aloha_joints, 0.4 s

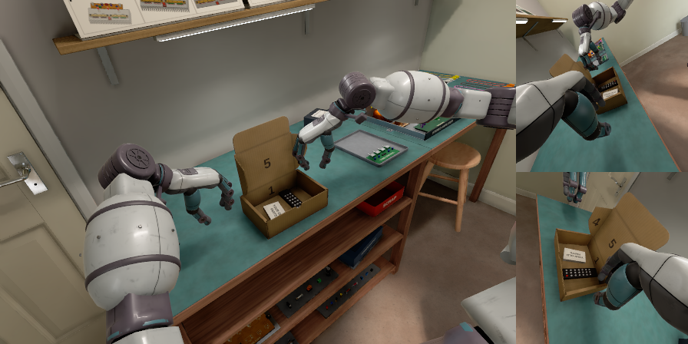R joints 88 40 -60 110 63 -69 13, 716 -37 925, 0 0 -100, 67 74 0, 30, tips 22 33 153, 30 83 154, 6 84 154. L joints 68 51 -23 93 101 -89 -58, 702 323 952, 2 -17 -99, -11 98 -17, 42, tips 21 -27 153, 29 -90 155, 6 -89 154. Torso joints 423. Base. Camera 159 499 1431, 72 -42 -56, -57 -82 -11
[1.183, 0.882, -0.397, 1.616, 1.759, -1.553, -1.005, 0.36, 0.021, -0.027, 0.153, 0.029, -0.090, 0.155, 0.006, -0.089, 0.154, 1.531, 0.701, -1.053, 1.915, 1.091, -1.205, 0.233, 0.26, 0.022, 0.033, 0.153, 0.030, 0.083, 0.154, 0.006, 0.084, 0.154, 0.423, 0.000, 0.000, 0.000]

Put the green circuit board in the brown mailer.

[1.185, 0.883, -0.398, 1.616, 1.759, -1.554, -1.003, 0.36, 0.021, -0.026, 0.153, 0.029, -0.090, 0.155, 0.006, -0.089, 0.154, 1.477, 0.893, -0.988, 2.020, 1.066, -1.209, 0.367, 0.29, 0.021, 0.031, 0.153, 0.030, 0.085, 0.155, 0.006, 0.085, 0.155, 0.423, 0.000, 0.000, 0.000]
